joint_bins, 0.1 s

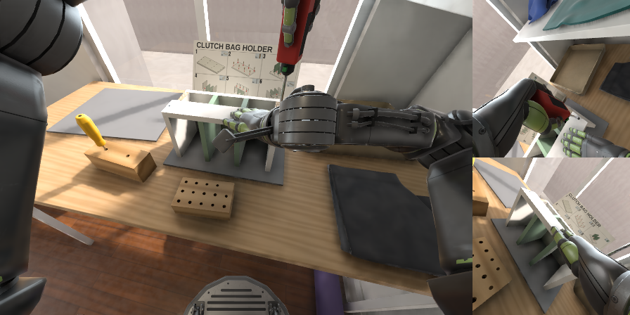R joints 90 32 -72 132 54 -94 76, 411 -29 154, 20 6 -98, 93 30 21, 30, tips 56 104 74, 27 143 97, 4 154 101, -18 145 98, -40 123 85. L joints 126 1 -82 58 103 -81 24, 484 -108 373, 0 0 -100, -76 64 0, 35, tips 19 -21 124, 20 -72 125, 4 -70 125, -12 -66 121, -28 -88 110. Torso joints 286. Base. Head 0 47. Camera 98 0 455, 68 0 -73, 0 -100 0

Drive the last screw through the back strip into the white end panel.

128 128 128 128 128 128 128 40 128 128 128 128 128 128 128 128 129 128 128 128 128 128 128 128 128 128 129 128 128 128 56 128 128 128 128 128 128 128 128 128 129 129 128 128 128 128 128 128 128 128 128 128
